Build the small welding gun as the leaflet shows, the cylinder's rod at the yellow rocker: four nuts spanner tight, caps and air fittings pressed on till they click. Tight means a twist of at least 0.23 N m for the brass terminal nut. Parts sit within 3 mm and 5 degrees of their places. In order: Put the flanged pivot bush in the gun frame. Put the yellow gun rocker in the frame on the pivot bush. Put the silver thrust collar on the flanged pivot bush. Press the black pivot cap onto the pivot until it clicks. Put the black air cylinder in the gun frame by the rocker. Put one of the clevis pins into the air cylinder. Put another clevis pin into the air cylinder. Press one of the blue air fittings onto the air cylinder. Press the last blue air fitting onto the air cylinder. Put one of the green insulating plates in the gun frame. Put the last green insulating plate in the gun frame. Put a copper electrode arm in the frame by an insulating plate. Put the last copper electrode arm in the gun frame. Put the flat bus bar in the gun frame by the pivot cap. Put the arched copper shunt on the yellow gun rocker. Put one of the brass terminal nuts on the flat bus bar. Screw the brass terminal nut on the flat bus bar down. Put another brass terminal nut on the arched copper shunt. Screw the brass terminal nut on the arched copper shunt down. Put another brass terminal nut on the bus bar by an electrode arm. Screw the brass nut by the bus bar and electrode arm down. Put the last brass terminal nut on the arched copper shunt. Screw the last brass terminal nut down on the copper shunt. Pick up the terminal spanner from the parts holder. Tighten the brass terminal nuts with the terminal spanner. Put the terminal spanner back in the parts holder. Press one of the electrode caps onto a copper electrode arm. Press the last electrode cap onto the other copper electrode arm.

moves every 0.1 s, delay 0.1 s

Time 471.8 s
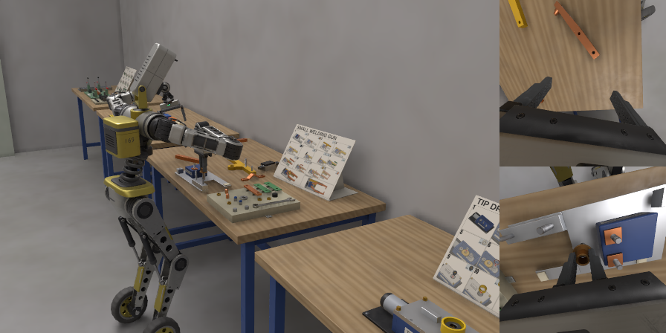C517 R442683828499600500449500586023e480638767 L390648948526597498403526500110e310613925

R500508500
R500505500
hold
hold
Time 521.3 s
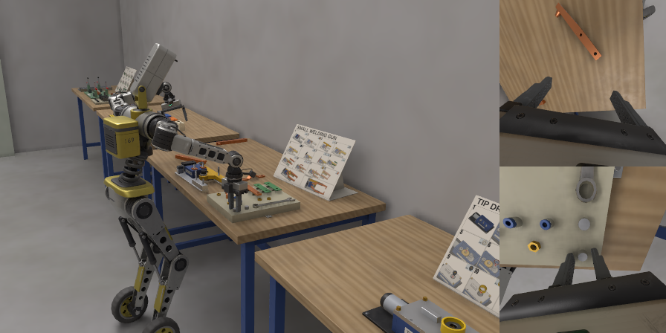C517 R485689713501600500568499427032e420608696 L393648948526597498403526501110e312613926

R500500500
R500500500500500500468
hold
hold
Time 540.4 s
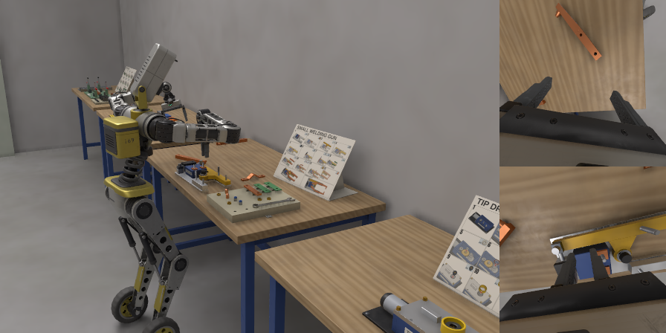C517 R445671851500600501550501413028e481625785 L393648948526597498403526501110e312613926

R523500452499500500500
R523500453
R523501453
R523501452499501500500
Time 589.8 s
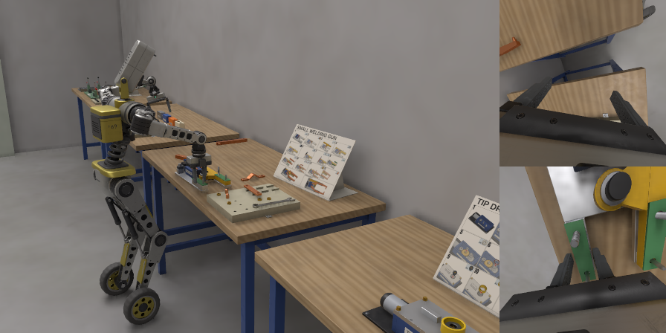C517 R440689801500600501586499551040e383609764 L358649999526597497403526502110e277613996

hold
R500497500
R500484500e494502499
R500470501e491500499
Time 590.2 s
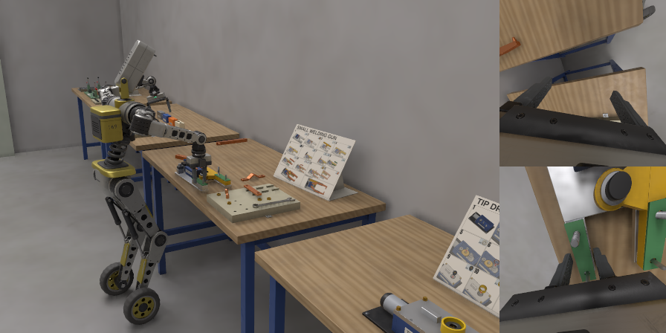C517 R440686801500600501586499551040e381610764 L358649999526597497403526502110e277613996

R499464506e495500500
R499465513499499501500
R500477529499497500500
R499491545500495500504
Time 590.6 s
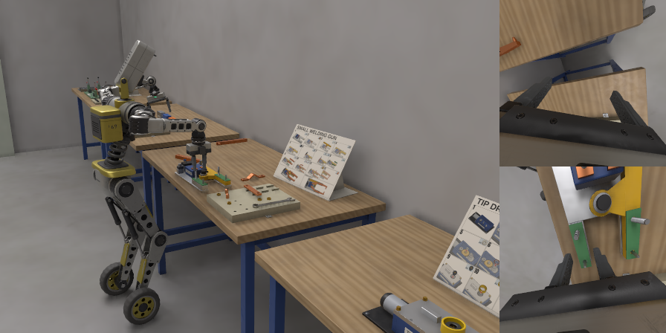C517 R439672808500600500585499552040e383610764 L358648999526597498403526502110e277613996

R498497552500495501500
R498499553500495501500
R498501553501495500500
R498501552501495500500
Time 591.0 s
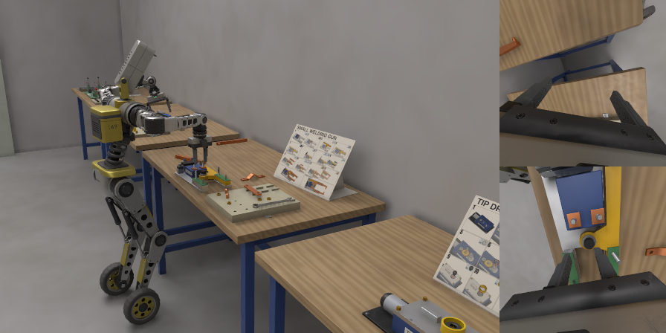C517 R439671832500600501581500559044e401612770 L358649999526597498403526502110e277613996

R497500552500495500500
R495500552500495500500
R492500552501495500500
R488500551501495500500
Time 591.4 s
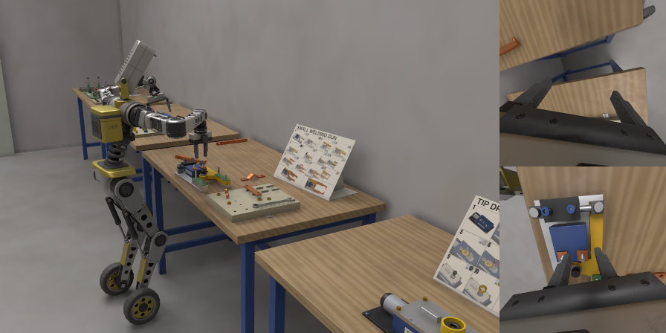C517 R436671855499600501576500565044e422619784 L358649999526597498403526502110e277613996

R486501550500495500500e538512543
R484503549500495500500e534509548
R483507549500495500500e529510550
R483510548501495500500e523512552
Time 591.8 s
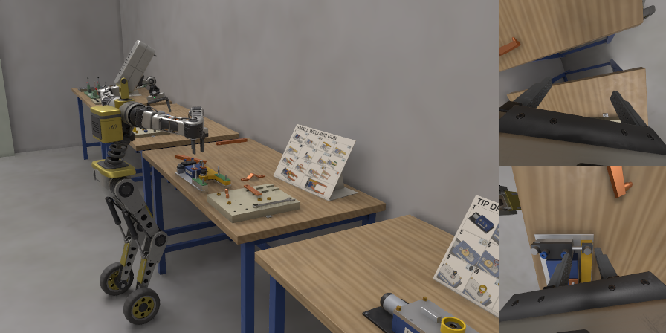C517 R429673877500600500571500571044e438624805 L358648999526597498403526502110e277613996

R483513547501495500500e518512553
R483516547500495500500e514512553
R483516547501495500500
R483517546501495500500
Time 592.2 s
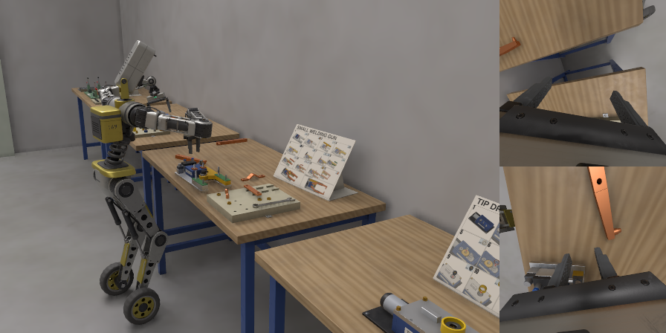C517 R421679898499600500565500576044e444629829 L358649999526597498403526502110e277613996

R482517546500495500500
R483516546500495500500
R485515541501495500500
R488512533501496500500
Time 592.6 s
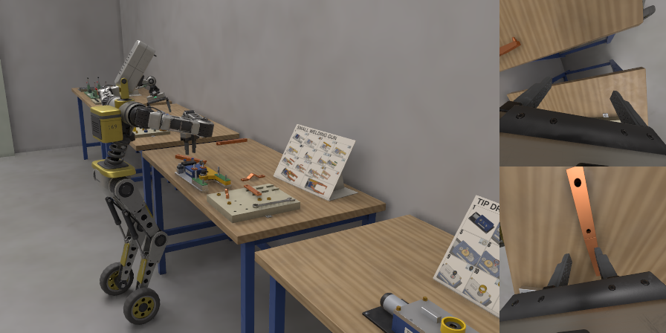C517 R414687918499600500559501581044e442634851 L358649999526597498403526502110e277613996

R493507519
hold
hold
hold
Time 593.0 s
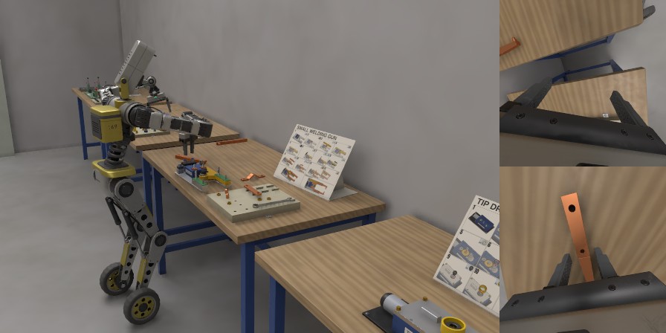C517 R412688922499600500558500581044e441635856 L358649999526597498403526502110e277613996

hold
R501508499500501499500
R502517498
R501520498500501500500
